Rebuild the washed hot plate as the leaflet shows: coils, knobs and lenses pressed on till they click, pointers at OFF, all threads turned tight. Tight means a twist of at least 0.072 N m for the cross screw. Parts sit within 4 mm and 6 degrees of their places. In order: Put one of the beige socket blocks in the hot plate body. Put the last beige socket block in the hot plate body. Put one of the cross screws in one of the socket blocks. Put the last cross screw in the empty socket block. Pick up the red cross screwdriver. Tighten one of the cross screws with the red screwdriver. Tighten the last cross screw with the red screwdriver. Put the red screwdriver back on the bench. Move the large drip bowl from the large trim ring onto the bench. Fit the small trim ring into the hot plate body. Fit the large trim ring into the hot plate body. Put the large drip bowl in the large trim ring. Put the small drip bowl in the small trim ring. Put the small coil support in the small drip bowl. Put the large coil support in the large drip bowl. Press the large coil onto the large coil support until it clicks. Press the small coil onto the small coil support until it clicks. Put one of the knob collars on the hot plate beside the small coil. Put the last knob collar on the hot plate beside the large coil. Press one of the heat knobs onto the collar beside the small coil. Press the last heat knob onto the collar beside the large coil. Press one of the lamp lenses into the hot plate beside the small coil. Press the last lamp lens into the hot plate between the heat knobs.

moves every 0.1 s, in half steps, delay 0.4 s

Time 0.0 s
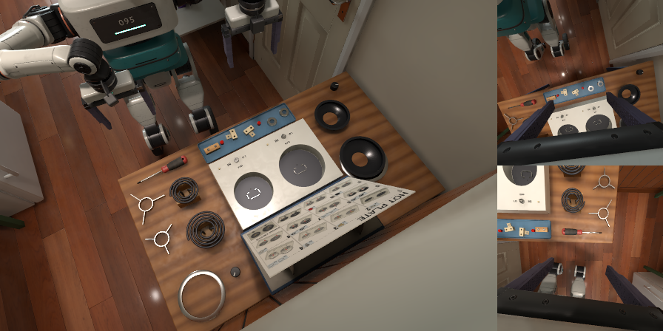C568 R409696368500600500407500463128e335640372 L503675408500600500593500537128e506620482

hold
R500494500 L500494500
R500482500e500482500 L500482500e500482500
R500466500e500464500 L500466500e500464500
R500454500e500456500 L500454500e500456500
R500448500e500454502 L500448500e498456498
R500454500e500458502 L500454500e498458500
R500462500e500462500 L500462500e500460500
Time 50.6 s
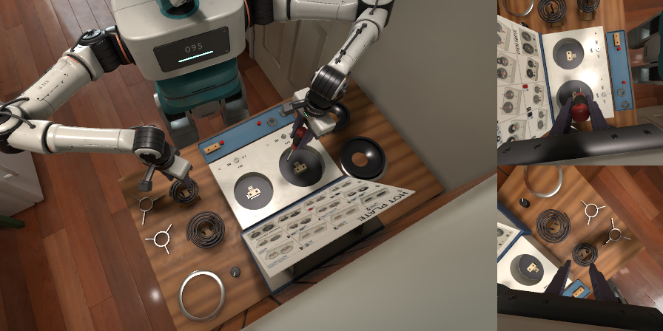C568 R447713322501600501409500540045e372638326 L540703351491600496451499587032e584642418

hold
hold
hold
L500512500500500498500
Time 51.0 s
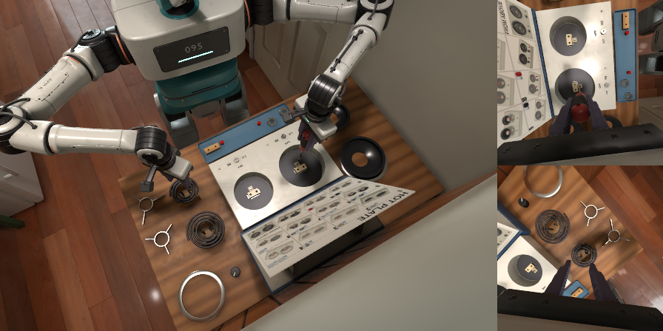C568 R447713322500600501408500540045e373638326 L545709352500600500450500586032e584644417

L498526500
L498530500e500504498
L500528500
L500522500
L500516502500508500500
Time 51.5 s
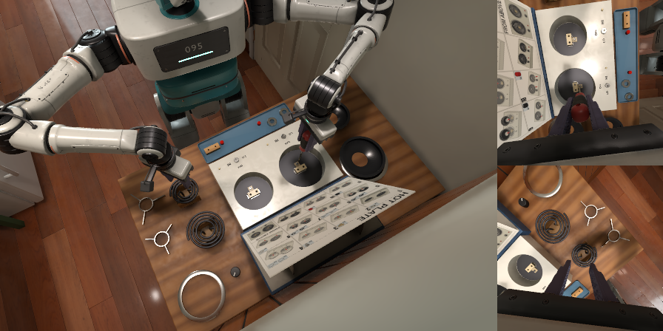C568 R447713322500600501408500540045e373638326 L545711352500600500450500586032e584644417

L500508500500548500500
L500506500500590500500
L502506498500610500500e500502500
L502506498500614500500
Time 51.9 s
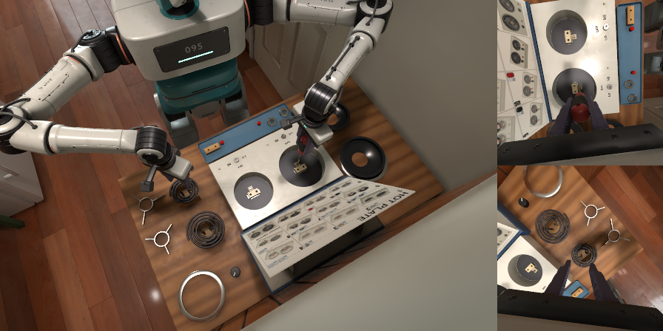C568 R447713322500600501408500540045e373638326 L544717353501600500450500586032e584646416

L500506500500614500500
L500506500500614500500
R500500500 L500506500500614500500e500504500
L500506498500614500500
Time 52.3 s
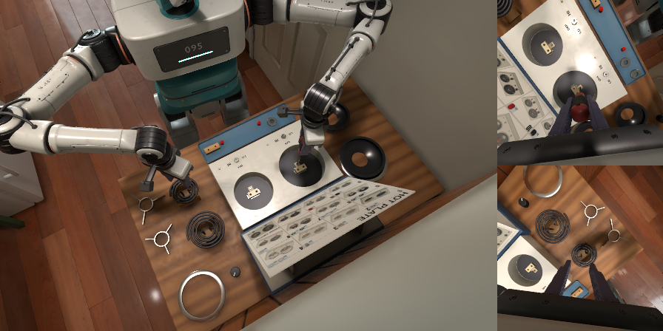C568 R447713322500600501409500540045e373638326 L544717353501600500504500600032e584646416

L500506498500614500500
L500506500500614500500e500504500
L500506500498614500500
L500506500498614500500
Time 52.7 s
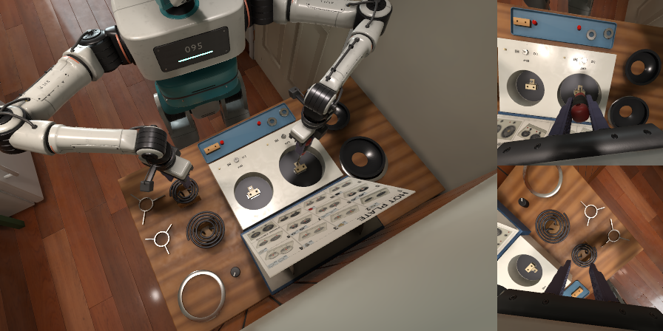C568 R447713322500600501408500540045e373638326 L544717353501600500578500562032e584647416

L500506500500614500500e500504500
L500506498500614500500
L500506500500614500500
L500506500500614500500e500502500
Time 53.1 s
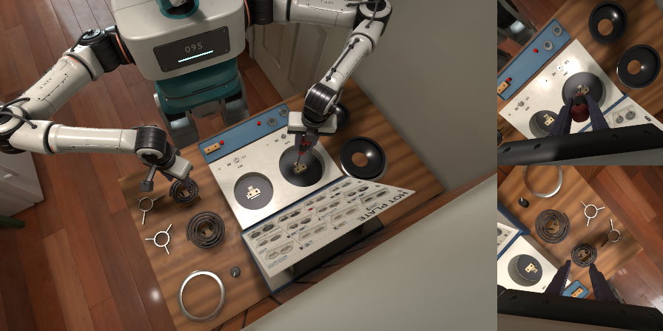C568 R447713322500600501408500540045e373638326 L544717353500600499598500481032e584648416

L500506500500614502500
L500506500500606502500
L498506500498568500500
hold
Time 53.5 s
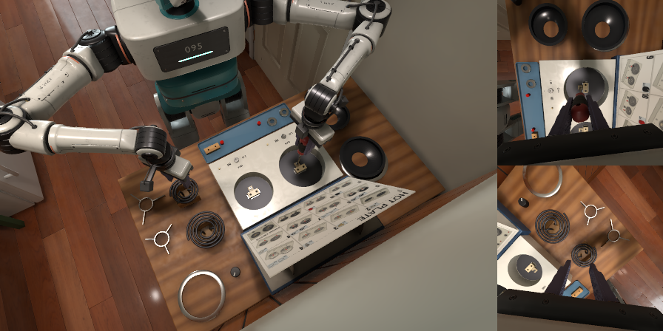C568 R447713322500600501409500540045e373638326 L544717353500600500541500409032e584649416

L500506500
hold
hold
L500500500500496502500
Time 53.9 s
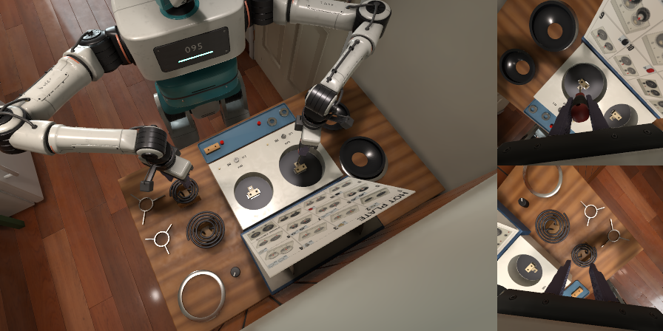C568 R447713322500600501409500540045e373638326 L544717353500600500482500402032e584650416

L502494500500486502500
L502494500500452500500e500492502
L500496500500416500500
L498498500500402500500
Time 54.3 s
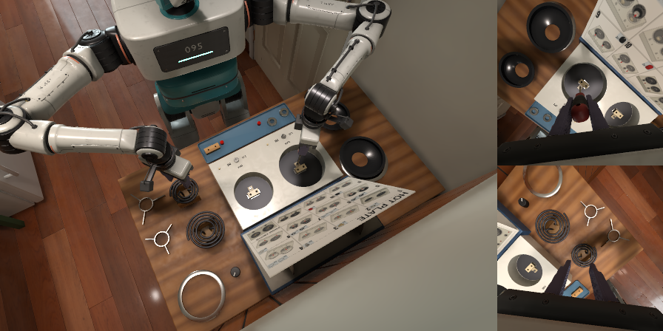C568 R447713322500600501409500540045e373638326 L544717353500600500480500402032e584650416

L500500500500398500500e500494502
L500500500500396500500
L500498500500398500500
L500498500500398500500
